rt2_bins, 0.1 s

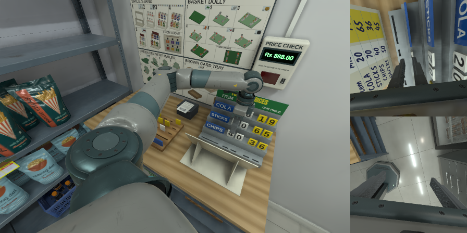R 457 -391 351, 0 0 -100, 0 -100 0, 128. L 608 318 140, 1 0 -100, 91 41 1, 21. Base. Head 57 41. Camera 101 71 640, 41 64 -65, 84 -54 0

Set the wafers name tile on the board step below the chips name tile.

0 128 128 128 128 128 128 0 119 144 128 128 128 128 213 128 128 128 128 128
